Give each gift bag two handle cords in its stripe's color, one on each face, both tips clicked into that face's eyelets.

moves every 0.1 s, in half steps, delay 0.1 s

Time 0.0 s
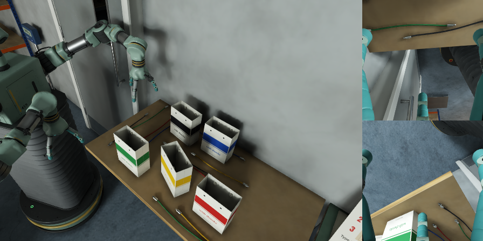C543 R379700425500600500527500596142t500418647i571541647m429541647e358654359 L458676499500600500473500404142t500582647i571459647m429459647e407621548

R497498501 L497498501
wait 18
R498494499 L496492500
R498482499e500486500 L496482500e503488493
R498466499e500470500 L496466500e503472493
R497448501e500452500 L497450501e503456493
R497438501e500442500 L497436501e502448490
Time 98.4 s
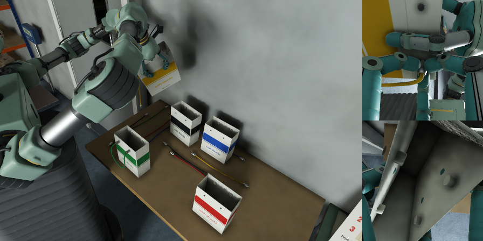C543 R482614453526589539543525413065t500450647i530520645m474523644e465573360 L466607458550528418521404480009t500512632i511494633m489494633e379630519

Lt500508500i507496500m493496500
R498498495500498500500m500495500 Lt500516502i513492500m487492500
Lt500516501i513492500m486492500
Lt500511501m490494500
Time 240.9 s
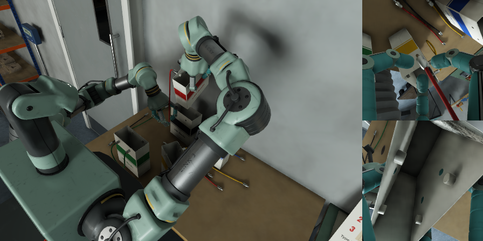C543 R519614434511588546576522439063t500450646i530518644m474523645e535571341 L497674437542589480579475556026t500521633i518490633m482490633e411656455

Ri499492499m497494500 L503502497502500501500t500496500i495503500m505503500
Lt500496500i495503500m505503500
Lt500496500i495503500m505503500
Lt500495500i495503500m505503500
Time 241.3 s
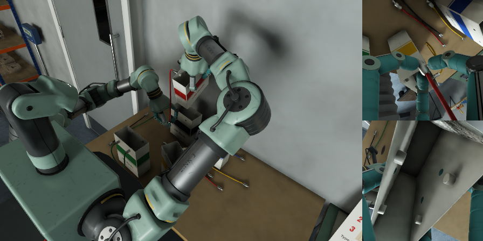C543 R519614434511588546576522439063t500450646i529518644m474522645e535571341 L498676437541589481579475556014t500517633i513493633m488493633e412657454

Lt500499499i498501499m502501499
Lt500494495i490505492m509505492
Lt500487489i483510483m517510483
Lt500483486i479512478m521512478
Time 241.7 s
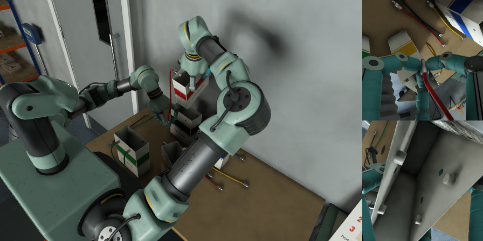C543 R519614434511588546576522439063t500450646i529518644m473522645e535571341 L498676437541589481579475556008t500514633i509495633m491495633e412657454

Lt500484488i480512480m520512480
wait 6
Lt500489492i485510486m515509487
Lt500497498i495503497m505503497
Lt500501500i501500500m499500500
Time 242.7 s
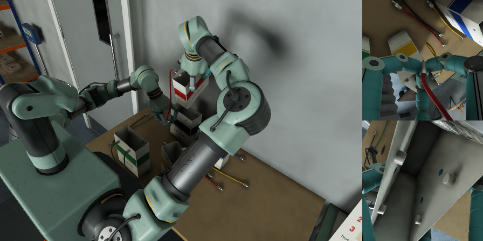C543 R519614434511588546576522439063t500450646i529518644m473522645e535571341 L498676437541589481579475556007t500513632i509495632m491495632e412657455

Lt500502500i502499500m498499500
Ri499492499m497496500 Lt500503500i503498500m497498500
Lt500504500i504497500m496497500
Lt500513500i512493500m488493500
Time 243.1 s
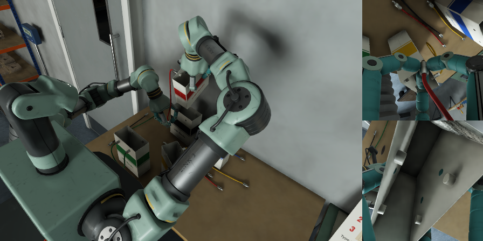C543 R519614434511588546576522439063t500450646i529518644m473522645e535571341 L498676437541589481579475556011t500516632i511493632m489493632e412657455

Lt500516501i516491500m484491500
Lt500511500
Lt500505500
hold
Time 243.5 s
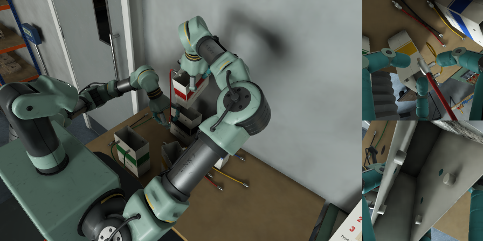C543 R519614434511588546576522439064t500450646i529518644m473523645e535571341 L498676437541589481579475556043t500531633i525485632m475485632e412657455

hold
L499496497
hold
L496494499
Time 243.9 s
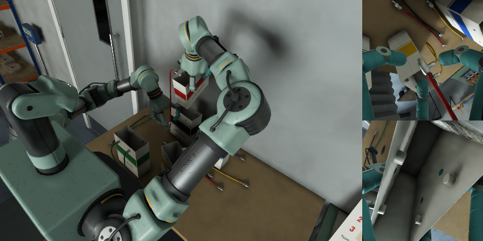C543 R519614434511588546576522439064t500450646i529518644m473523645e535571341 L498676437541589481579475556048t500532632i528484632m472484632e412657455

L492490499
L487482499499500497500
L482474501
L478468502497500497500
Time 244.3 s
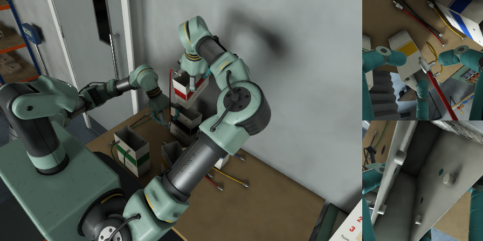C543 R519614434511588546576522439064t500450646i529518644m473523645e535571341 L497675437541589481579475556048t500532632i528484632m472484632e412656455

L473464502497500497500
L471462501497500497500
L473462502498500495500
L475464503
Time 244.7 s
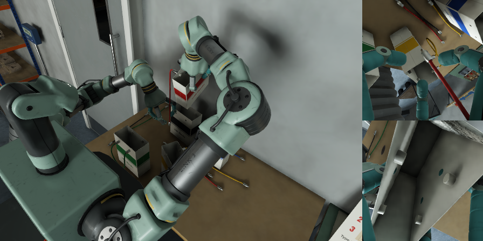C543 R519614434511588546576522439064t500450646i529518644m473523645e535571341 L493669438543588480578474556048t500532632i528484632m472484632e408654456

L480470501
L487478501
L492488499498502499500
hold
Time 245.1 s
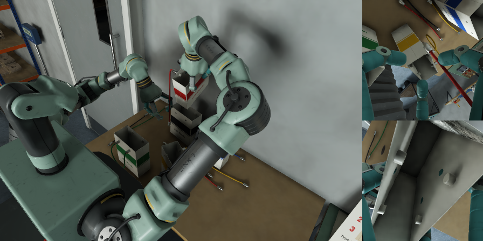C543 R519614434511588546576522439064t500450646i529518644m473523645e535571341 L489664439545587479578473556048t500532632i528484632m472484632e405652457

hold
Lt500496500i496502500m503502500
Lt500497500i496503499m504503499
Lt500492497i488507494m512507494
